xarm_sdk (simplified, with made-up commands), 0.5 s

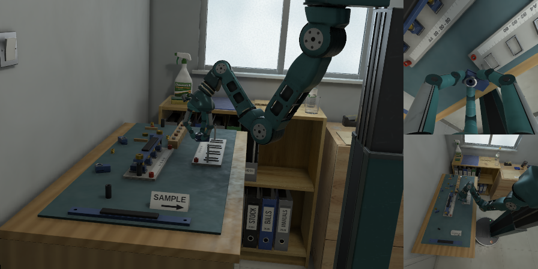R 444 -187 980, 1 1 -100, -94 -35 -1, 25, tips 0 -21 152, 19 11 152, -17 10 153. Base. Camera 269 1308 1409, 11 -96 -27, -99 -12 5
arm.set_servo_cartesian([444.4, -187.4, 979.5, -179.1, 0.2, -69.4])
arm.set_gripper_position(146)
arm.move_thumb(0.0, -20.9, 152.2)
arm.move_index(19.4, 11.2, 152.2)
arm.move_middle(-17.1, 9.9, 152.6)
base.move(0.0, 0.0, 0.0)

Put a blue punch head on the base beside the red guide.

arm.set_servo_cartesian([410.3, -242.2, 936.6, -179.6, 0.4, -89.5])
arm.set_gripper_position(60)
arm.move_thumb(0.0, -18.0, 150.6)
arm.move_index(11.5, 8.2, 149.2)
arm.move_middle(-7.9, 7.8, 148.7)
